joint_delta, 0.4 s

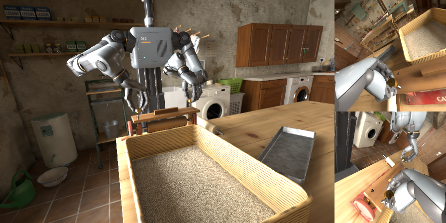R joints 29 55 -30 103 95 -83 -65, 502 -207 1005, -1 -3 -100, -20 98 -3, 20, tips 17 29 123, 25 64 124, 6 67 124, -14 61 121. L joints 15 25 -52 121 -10 -103 77, 462 74 1002, -1 0 -100, -93 -37 1, 20, tips 16 -27 123, 25 -64 125, 6 -62 125, -13 -57 121. Torso joints 797. Base. Camera 1149 -296 1163, -91 31 -28, 34 94 -6

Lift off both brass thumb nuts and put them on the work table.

R366543507717333672814485t504525491i499484494m500490496r500500500 L424684560570619737344486t504479494i499516495m500506497r500500500 B500500500
